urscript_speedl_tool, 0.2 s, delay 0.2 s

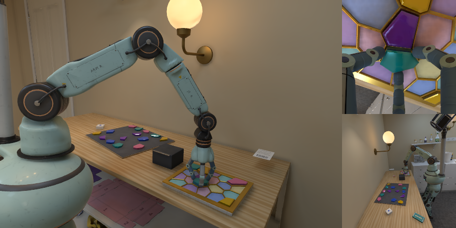R 134 458 788, 0 100 0, 81 1 -58, 47, tips 0 -33 146, 28 16 146, -26 15 146. Base. Camera 493, 1 23 97, 100 -2 0

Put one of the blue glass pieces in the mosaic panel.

speedl(in_tool([0.001, 0.000, -0.059, 0.00, 0.00, 0.00]), a=5)
rq_move(130)
set_thumb([0.000, -0.013, 0.000])
set_index([0.014, 0.007, 0.000])
set_middle([-0.010, 0.012, 0.000])
set_base([0.000, 0.000, 0.00])
